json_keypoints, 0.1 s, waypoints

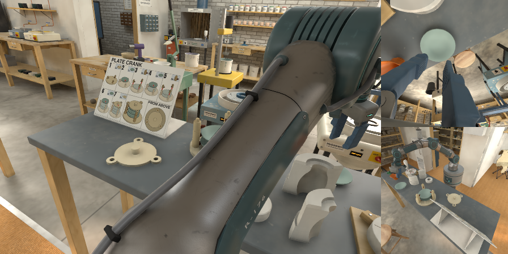R 761 -291 1011, 29 -9 -95, 75 65 16, 37. Base. Camera 37 -90 1316, 82 34 -46, 41 -91 6
{"arm": {"points": [726.4, -279.3, 1125.0, 739.6, -309.1, 1006.0, 782.1, -272.2, 1015.1]}, "base": [0.0, 0.0, 0.000]}

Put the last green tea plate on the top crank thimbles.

{"arm": {"points": [728.7, -277.3, 1111.6, 735.6, -303.1, 991.2, 785.3, -277.4, 1002.0]}, "base": [0.0, -0.7, 0.000]}
